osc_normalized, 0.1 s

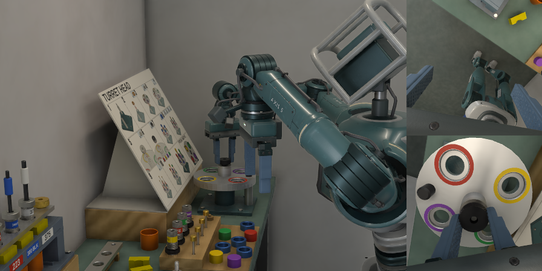R 455 -380 1134, 1 -2 -100, 84 54 0, 36. L 281 319 1293, -1 0 -100, 34 -94 -1, 110. Base. Camera 152 1551 1670, 18 -96 -23, -98 -19 -1

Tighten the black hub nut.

[0.000, 0.000, 0.000, 0.006, -0.001, -0.358, 0.53, 0.000, 0.000, 0.000, 0.000, 0.000, 0.000, -1.00, 0.000, 0.000, 0.000]
